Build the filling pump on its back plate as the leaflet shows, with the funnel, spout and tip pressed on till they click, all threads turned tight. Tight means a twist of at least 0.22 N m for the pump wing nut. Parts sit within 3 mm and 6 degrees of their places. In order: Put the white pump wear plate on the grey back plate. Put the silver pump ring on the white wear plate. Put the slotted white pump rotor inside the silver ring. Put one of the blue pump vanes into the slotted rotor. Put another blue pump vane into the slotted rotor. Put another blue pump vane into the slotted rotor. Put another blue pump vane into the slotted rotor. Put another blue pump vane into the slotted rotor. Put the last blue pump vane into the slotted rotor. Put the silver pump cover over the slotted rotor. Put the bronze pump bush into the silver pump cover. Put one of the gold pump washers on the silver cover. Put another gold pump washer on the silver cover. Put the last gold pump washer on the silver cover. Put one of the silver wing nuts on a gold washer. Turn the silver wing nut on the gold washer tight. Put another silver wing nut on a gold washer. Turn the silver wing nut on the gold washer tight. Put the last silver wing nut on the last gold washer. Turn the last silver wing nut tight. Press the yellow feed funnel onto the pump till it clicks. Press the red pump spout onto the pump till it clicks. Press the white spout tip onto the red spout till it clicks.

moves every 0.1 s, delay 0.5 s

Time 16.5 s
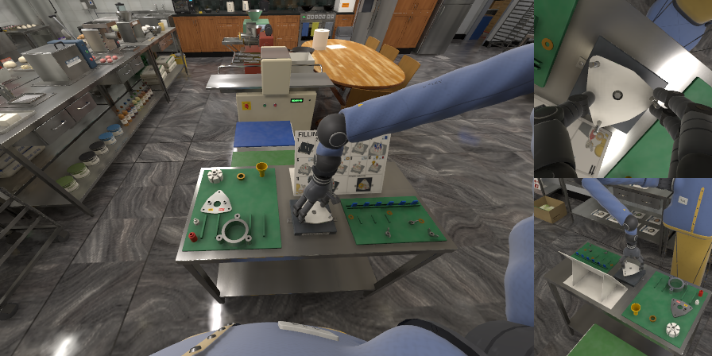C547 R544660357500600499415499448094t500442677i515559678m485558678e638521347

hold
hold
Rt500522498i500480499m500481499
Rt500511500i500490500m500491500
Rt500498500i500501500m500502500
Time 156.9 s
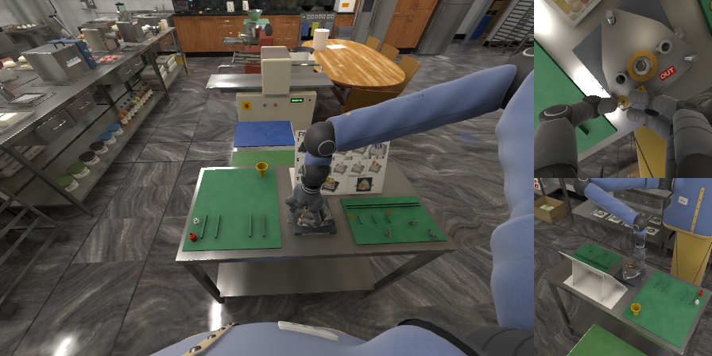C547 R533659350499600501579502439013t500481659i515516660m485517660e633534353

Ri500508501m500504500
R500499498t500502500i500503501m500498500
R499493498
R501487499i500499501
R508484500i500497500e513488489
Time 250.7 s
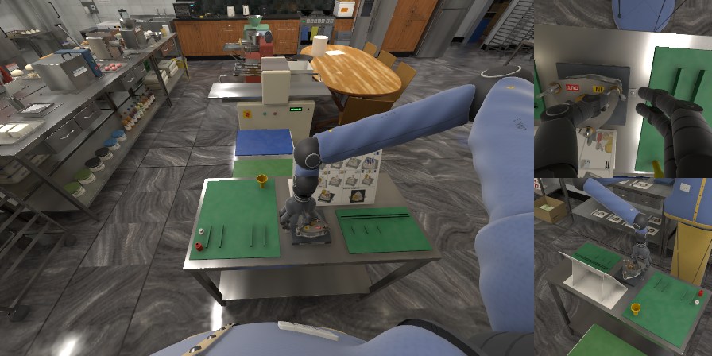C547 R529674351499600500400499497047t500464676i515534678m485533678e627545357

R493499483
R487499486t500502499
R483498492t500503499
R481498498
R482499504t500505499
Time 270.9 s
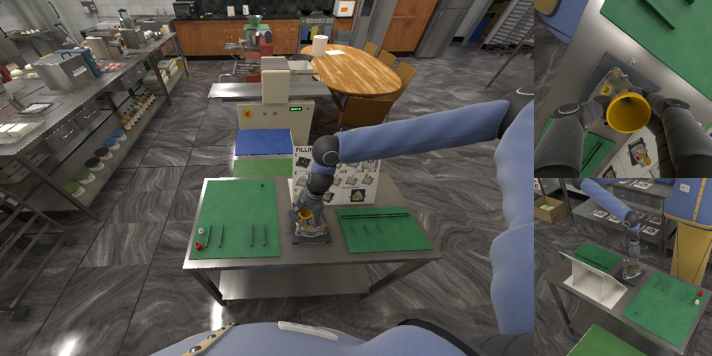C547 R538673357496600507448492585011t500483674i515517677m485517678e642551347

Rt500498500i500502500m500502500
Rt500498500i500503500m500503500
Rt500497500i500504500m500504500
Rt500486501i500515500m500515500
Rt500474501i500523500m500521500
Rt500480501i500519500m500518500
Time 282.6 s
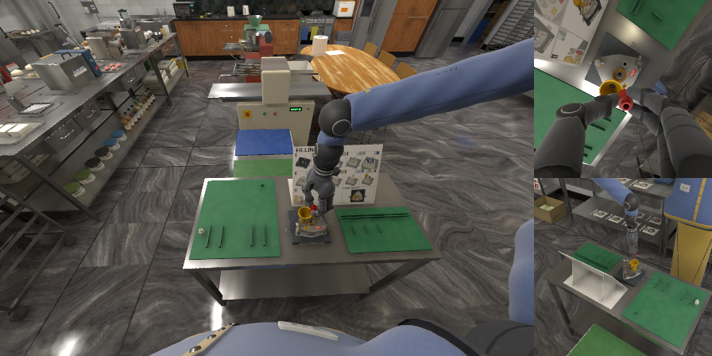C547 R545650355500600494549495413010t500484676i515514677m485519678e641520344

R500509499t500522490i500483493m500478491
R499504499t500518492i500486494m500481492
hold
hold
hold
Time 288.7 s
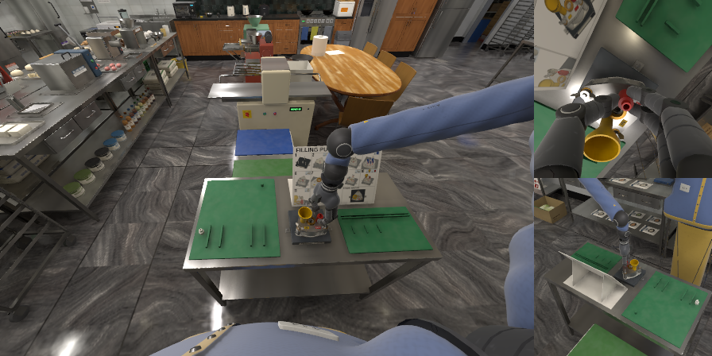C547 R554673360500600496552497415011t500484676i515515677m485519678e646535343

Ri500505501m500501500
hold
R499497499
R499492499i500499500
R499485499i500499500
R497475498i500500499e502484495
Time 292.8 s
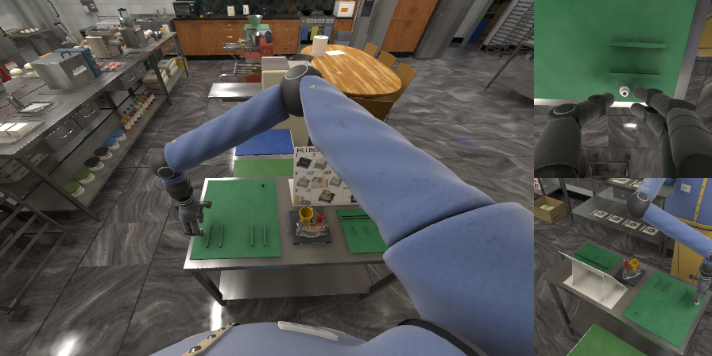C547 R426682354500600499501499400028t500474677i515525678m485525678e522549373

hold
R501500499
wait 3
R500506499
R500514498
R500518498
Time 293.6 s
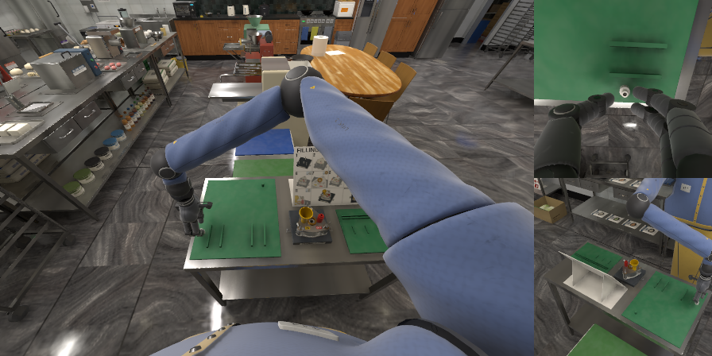C547 R426683354499600499501499400028t500474677i515525678m485525678e522549373

R500518499
R500514499
R500509499
R500503499501500500500
Rt500499500
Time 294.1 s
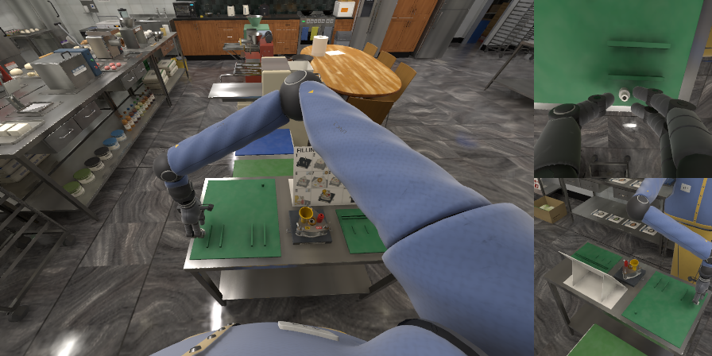C547 R426687354499600499501499400028t500474677i515525678m485525678e522552373

hold
Rt500504500i500496500m500496500
Rm500495500
Rt500505500i500495500
Rt500505500i500495500m500495500
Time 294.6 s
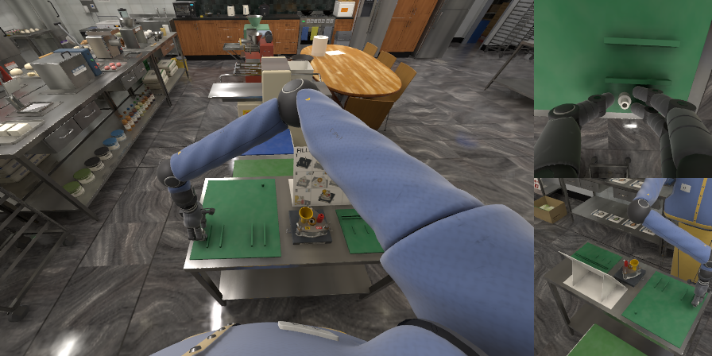C547 R426693354499600500501500400028t500474677i515525678m485525678e521557373

Rt500505500i500496500m500494500
Rt500505500i500495500
Rt500505500i500495500m500494499
R500501501t500505500i500495500m500493499
Rt500500499i500500499
Rt500503499i500497499m500497499
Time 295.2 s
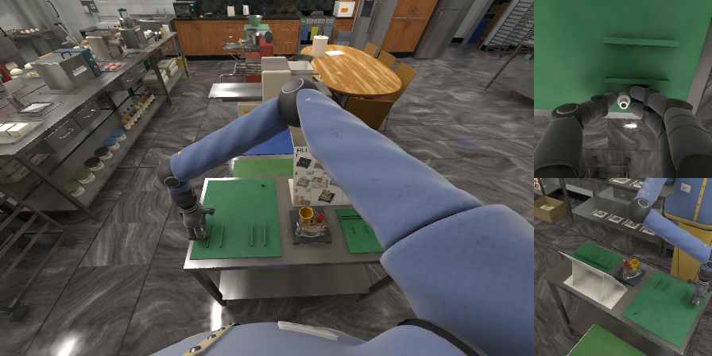C547 R426693353499600499501499400020t500479677i515520678m485523678e521557373

Rt500508497i500494498m500494498
Rt500513495i500491497m500492497
R500500499t500513494i500491496m500490496
R500497499i500491497
R500493499t500512495
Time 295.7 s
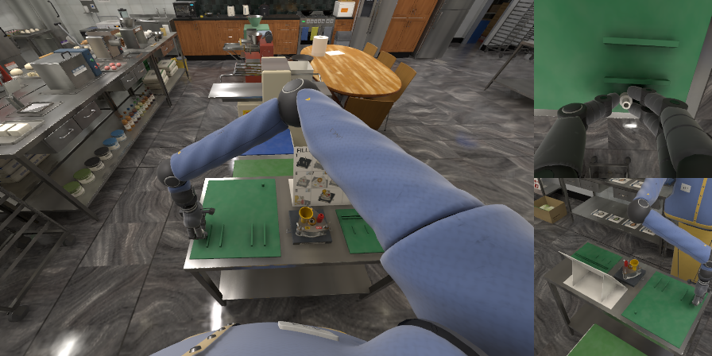C547 R426692354499600499501499400012t500483677i515516678m485519679e521557373

R500489499t500511496m500489496e499490500
R500487499e500490501
R499489499
R500493498
hold
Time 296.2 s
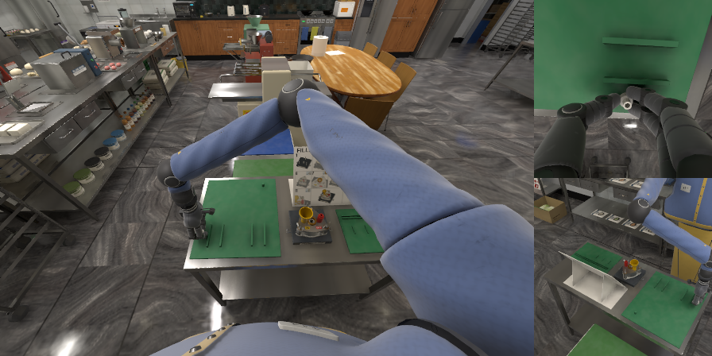C547 R427692354499600499501499400008t500486676i515514677m485519678e521556373

R500498499
hold
hold
R500493499
R502485499
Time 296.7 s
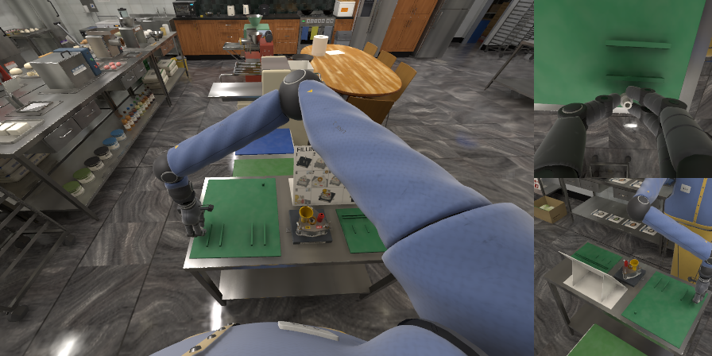C547 R427686354499600500501500400008t500486676i515514678m485519678e522551373

R509476500
R517472500
R528469501
R537468501499500500500e539475506
R544470501e544476505
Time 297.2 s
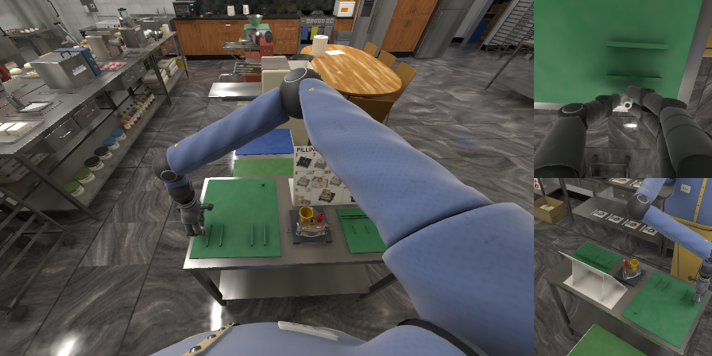C547 R427684354499600500501500400008t500486676i515514678m485519678e522550373

R548473501499500499500e549479504
R550477502e551482502
R550478502498499499500e553484500
R550481502e551484497
R551484502
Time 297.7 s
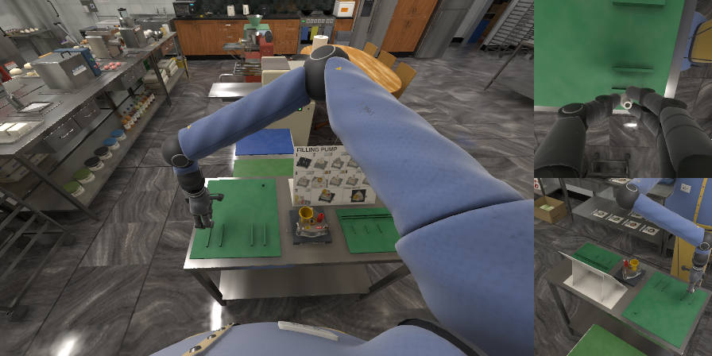C547 R441669354499600500501500400008t500486676i515514678m485519678e535540375

R551486502499500499500
R552487502
R553488502498500499500e556490488
R552489502e553489485
R552491502499499499500e554492483
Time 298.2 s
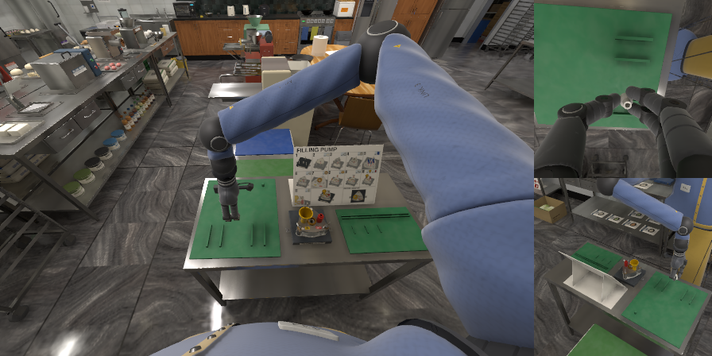C547 R469658356499600498502498400008t500486676i515514678m485519678e563529375

R553493502e554495480
R553495502499500499500e555497478
R554497501e553501476
R553498502499500499500e552501474
R554501502e552503471
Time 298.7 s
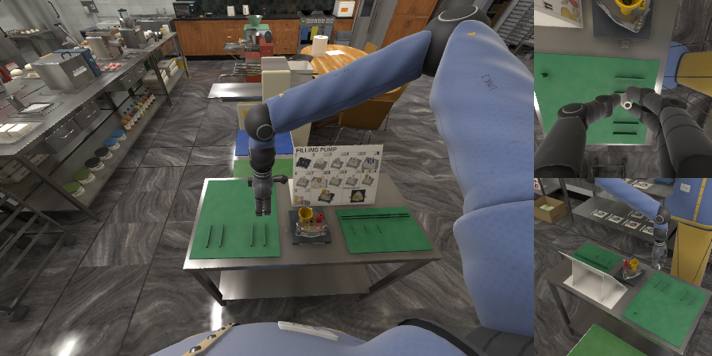C547 R498652357499600497502497400008t500486676i515514678m485519678e594522369

R552505502499499499500e549506471
R550508502e545509471
R544512502e538511474
R535516501
R524518500500500499500
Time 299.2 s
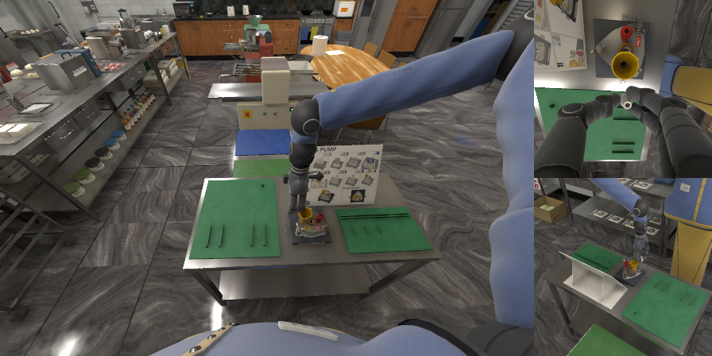C547 R528650359500600495503495400008t500486676i515514678m485519678e623521356

R515519499
R507515499
R501509500
R499504499
hold
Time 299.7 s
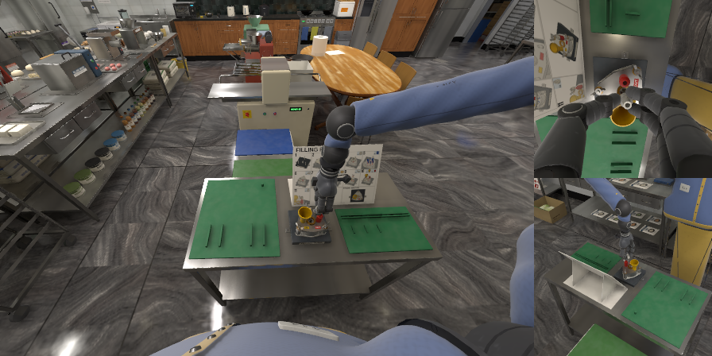C547 R551657360500600494503494400008t500486676i515514678m485519678e645525342

hold
hold
hold
hold
hold
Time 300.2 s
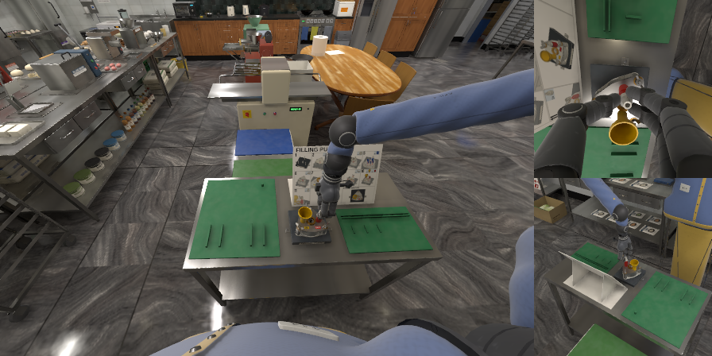C547 R555664360500600494504494400008t500486676i515514678m485519678e648530340

R498498499
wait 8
R498501499499500499500
R498504499499500498500
R498504499
R499503499
R499502498
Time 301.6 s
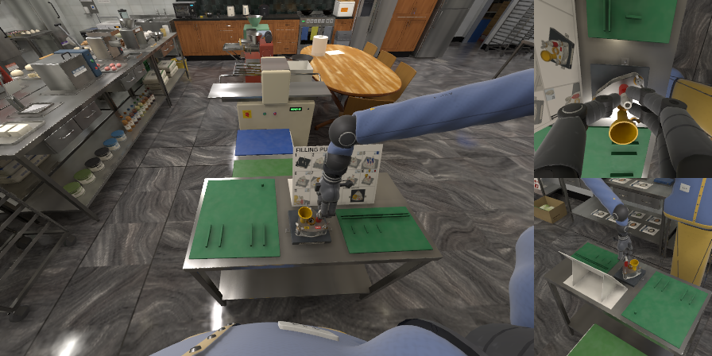C547 R555663360501600494504494400008t500486676i515514678m485519678e648530341

R499502498
hold
hold
hold
hold
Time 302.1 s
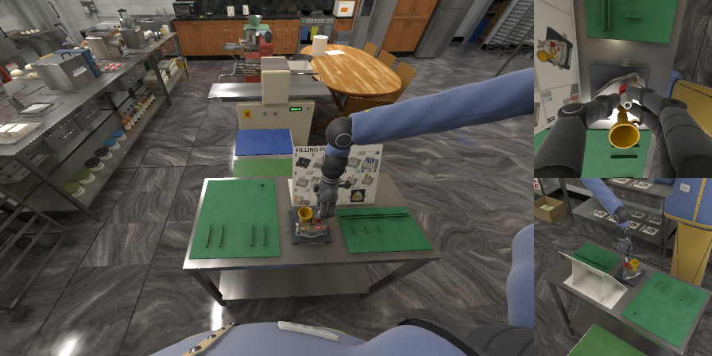C547 R554665360502600493503493400008t500486676i515514678m485519678e646531342

hold
R500501498
hold
R500500498
R500500499
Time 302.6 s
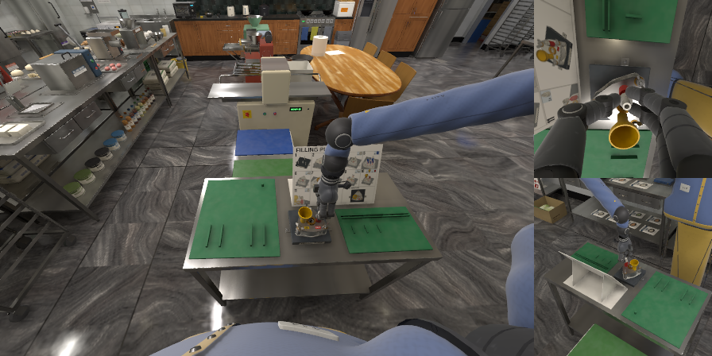C547 R554666360502600493503493400008t500485676i515513677m485519678e646532343

R499500499
R498500498
hold
R499501497
Rt500511496m500488496
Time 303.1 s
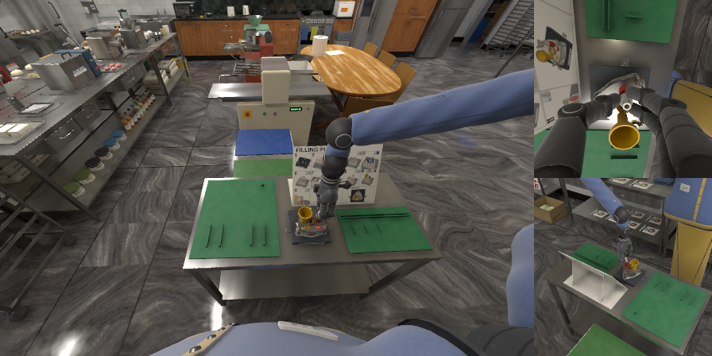C547 R555666360502600493503493400008t500485676i515513677m485519678e646532342

R500500498
hold
R499501499e502500499
hold
hold
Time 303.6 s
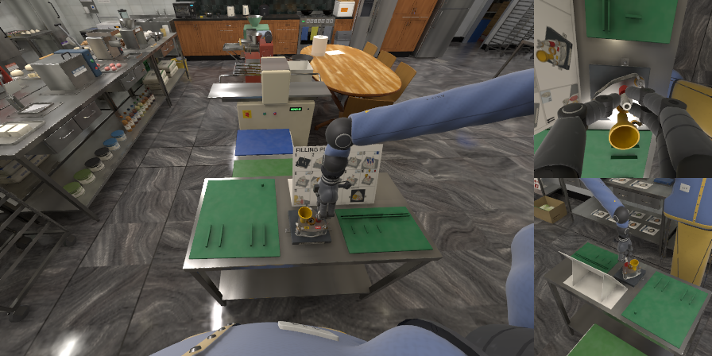C547 R554666360502600493503493400008t500485676i515513677m485519678e646532343

hold
hold
hold
R499497498
R499494498i500495498
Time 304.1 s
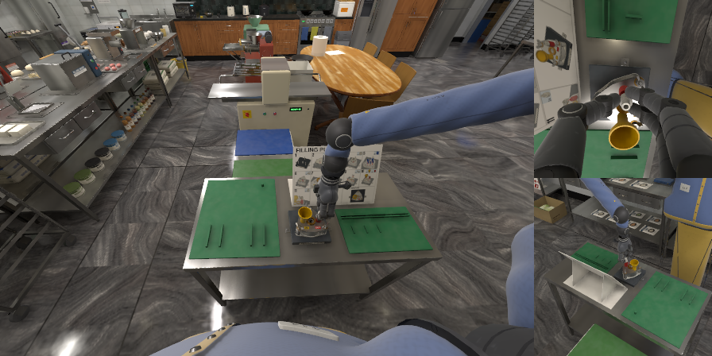C547 R555666360502600493503493400008t500485676i515512677m485519678e646531343

R499495498
Rt500509496i500496498m500490496
Ri500495498
Rm500489496
Rt500510496
hold
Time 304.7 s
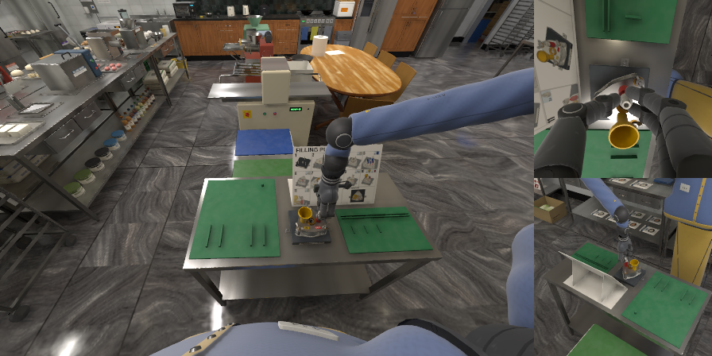C547 R555665360502600493503493400008t500485676i515513677m485518678e646531342

Ri500494498
hold
Rt500511496m500488496
R499499499501500499500
R498499499503500499500
R498499498504500499500
R499500498505500499500
R499501498
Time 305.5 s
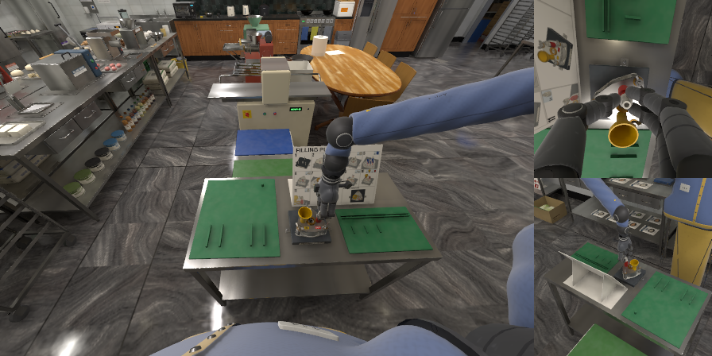C547 R555665360502600493503493400008t500485676i515513677m485519678e646531342

R499501498501500499500
R499502499
R498502499
R499502499
hold
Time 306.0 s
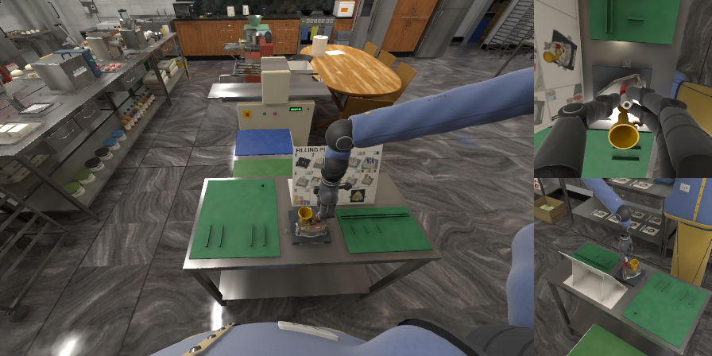C547 R555665360504600499503499400008t500485676i515513677m485519678e645531343

hold
hold
hold
R500501499
hold
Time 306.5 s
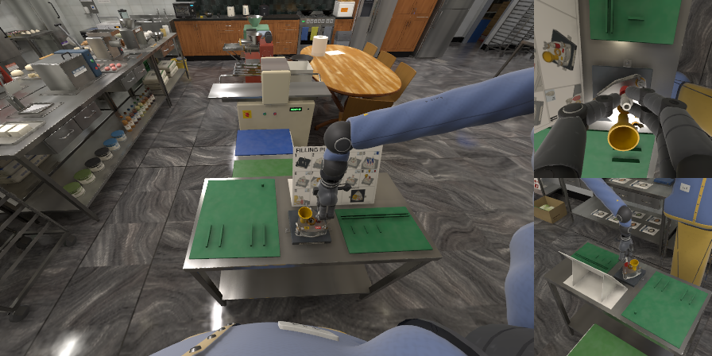C547 R554666360505600500503499400008t500486676i515513677m485519678e645531344

hold
R500501500
R499501499
hold
R498499498501500500500
R499499497
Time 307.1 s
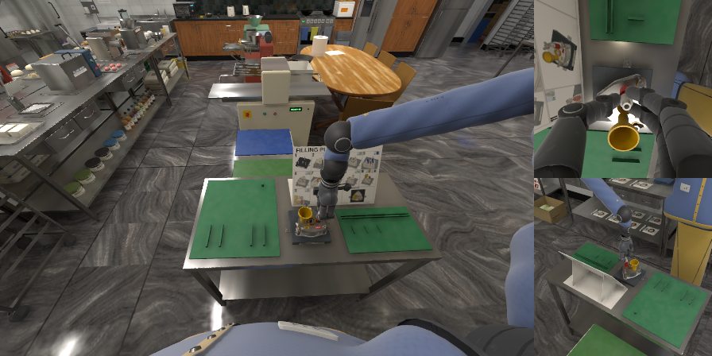C547 R555666360504600499503499400008t500486676i515513677m485519678e645531344

hold
R500499499
hold
R499499499
R498499499
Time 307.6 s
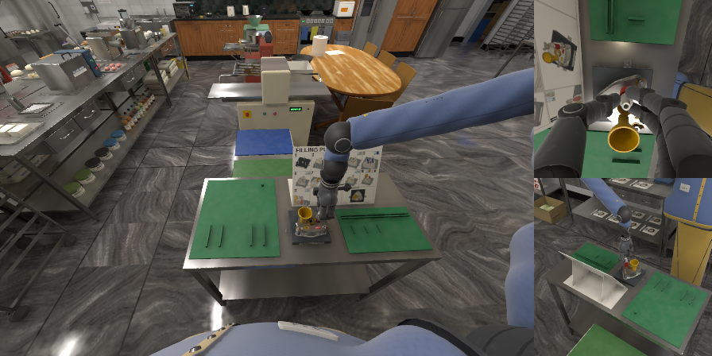C547 R554666360505600500503500400008t500485676i515513677m485519678e644531343

hold
hold
hold
hold
R499503499t500517492i500490497m500483493
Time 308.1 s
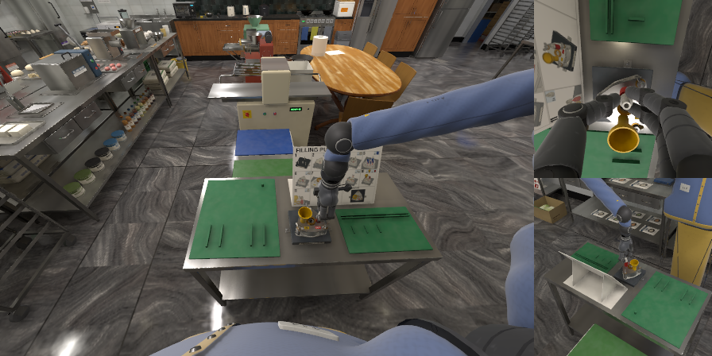C547 R555666360504600500503500400008t500485676i515513677m485519678e645532343

R499506499t500522489i500487495m500479491
R499507499t500522489i500486495m500479491
R499509499i500487495e499505501
R499510498i500489496m500478491
R499512499t500522489i500487495m500481493
R499514499
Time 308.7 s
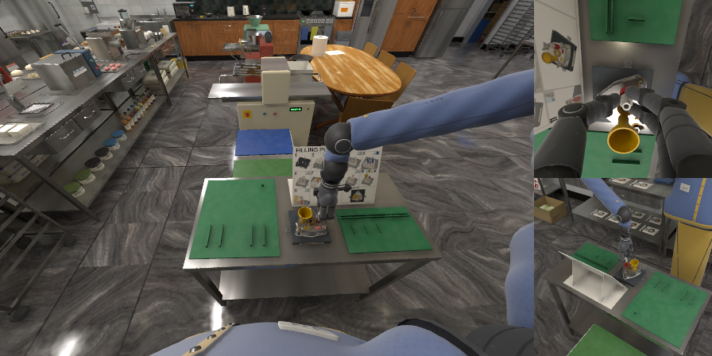C547 R555667360504600500503500400007t500486676i515512677m485518678e645532343

R499516499
R499516499
hold
hold
R499511499t500520491i500490499m500484495
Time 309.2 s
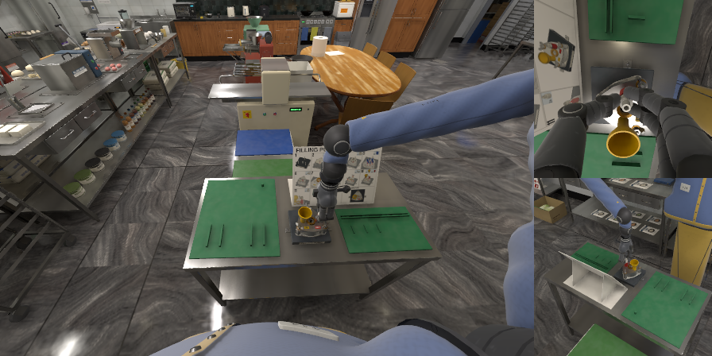C547 R555669361505600500503500400005t500486676i515510674m485518678e644532345

R499507499t500517492i500492499m500486495
R499504499t500516493i500493500m500487496
R498500499t500515494i500494500m500487496
R498498499t500514494m500488496
R498497498t500513495i500495499
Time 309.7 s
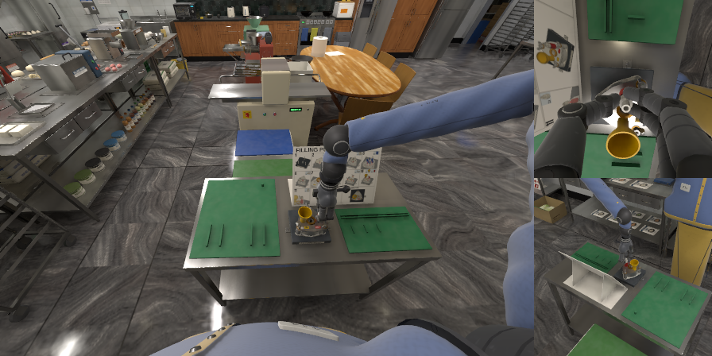C547 R555669361505600499503499400005t500486676i515509673m485518677e644533346

R498497498t500512495
hold
R498497499m500488496
hold
hold
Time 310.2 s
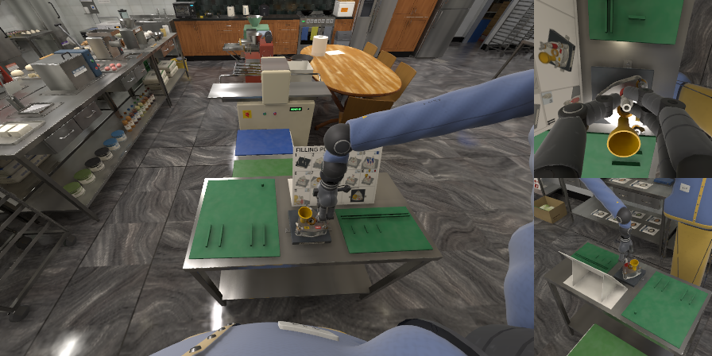C547 R555668360505600500503500400006t500486676i515509676m485519678e644532344

R498501499
R498504499
R498504499
Rt500509496i500496499m500492497
Rt500503499i500499500m500497499
Rt500499500i500501500m500501500
Rt500498500i500502501m500502500
Rt500497500i500504501m500503500
